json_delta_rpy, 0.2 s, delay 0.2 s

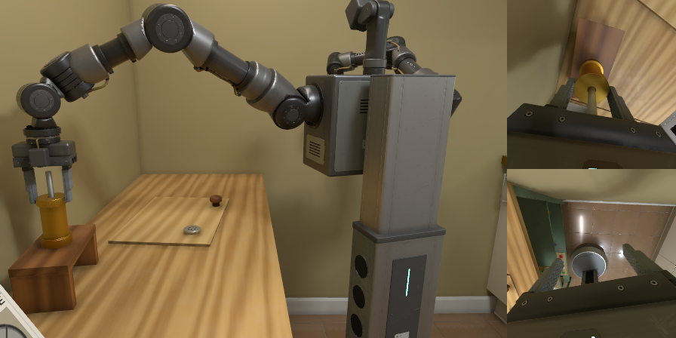R 606 -181 1082, 0 0 -100, 0 -100 0, 110. L -37 847 1034, 0 0 -100, -11 -99 0, 60. Base. Camera -897 639 1283, 93 -28 -23, -28 -96 0

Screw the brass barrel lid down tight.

{"left": {"position": {"x": 0.8, "y": -0.3, "z": -1.3}, "rotation": {"roll": -0.1, "pitch": -0.1, "yaw": -21.2}, "grip": 0.45}}
